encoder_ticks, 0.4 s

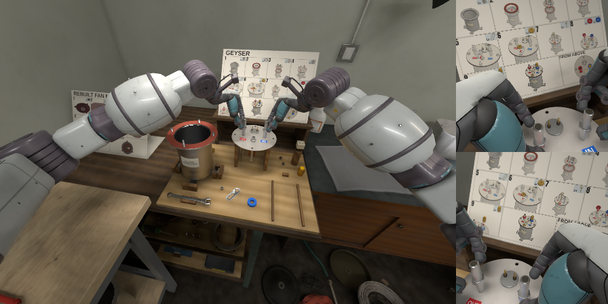R joints 91 34 -50 99 -127 74 -120, 842 -37 228, 0 44 -90, 100 0 0, 20, tips 21 30 153, 23 86 154, 8 54 93. L joints 99 42 -62 100 61 -65 62, 841 80 230, 0 -44 -90, -100 0 0, 20, tips 22 -30 154, 22 -86 154, 8 -54 93. Torso joints 416. Base. Head 11 40. Camera 227 16 578, 76 14 -64, 19 -98 0
3085,2432,1474,3174,603,2885,683,20,21,30,153,23,86,154,8,54,93,3173,2529,1345,3183,2738,1307,2753,20,22,-30,154,22,-86,154,8,-54,93,416,0,0,2048,2171,2500

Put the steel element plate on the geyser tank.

3070,2425,1462,3172,582,2868,691,20,21,30,153,23,85,154,8,54,93,3154,2519,1339,3184,2712,1320,2764,20,22,-30,153,23,-87,155,8,-54,93,416,0,0,2048,2171,2500
